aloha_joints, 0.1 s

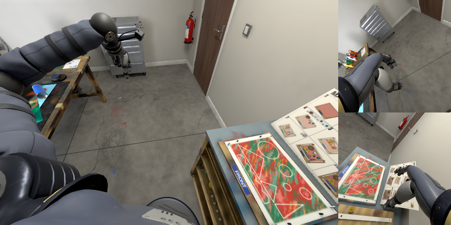R joints 46 120 -37 109 127 -60 -22, 374 -484 1244, 0 0 -100, 94 34 0, 96, tips 15 -12 123, 24 106 124, 6 106 126, -10 40 66, -22 39 60. L joints 99 69 -84 104 67 -90 63, 543 401 1183, -7 -3 -100, -85 -51 8, 52, tips 15 -13 124, 24 -80 125, 6 -80 125, -10 -40 66, -21 -40 59. Torso joints 789. Base. Head 21 49. Camera 123 27 1497, 61 24 -75, 36 -93 0
[1.724, 1.210, -1.460, 1.818, 1.166, -1.564, 1.104, 0.54, 0.015, -0.013, 0.124, 0.024, -0.080, 0.125, 0.006, -0.080, 0.125, -0.010, -0.040, 0.066, -0.021, -0.040, 0.059, 0.799, 2.087, -0.647, 1.911, 2.210, -1.042, -0.392, 1.00, 0.015, -0.012, 0.123, 0.024, 0.106, 0.124, 0.006, 0.106, 0.126, -0.010, 0.040, 0.066, -0.022, 0.039, 0.060, 0.789, 0.000, 0.000, 0.000, 0.367, 0.855]

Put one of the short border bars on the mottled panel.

[1.725, 1.212, -1.459, 1.821, 1.166, -1.564, 1.105, 0.54, 0.015, -0.013, 0.124, 0.024, -0.081, 0.125, 0.006, -0.080, 0.125, -0.010, -0.040, 0.065, -0.021, -0.040, 0.059, 0.801, 2.088, -0.648, 1.913, 2.210, -1.042, -0.392, 1.00, 0.015, -0.012, 0.123, 0.024, 0.106, 0.125, 0.006, 0.106, 0.126, -0.010, 0.040, 0.066, -0.022, 0.039, 0.060, 0.789, 0.000, 0.000, -0.105, 0.366, 0.855]
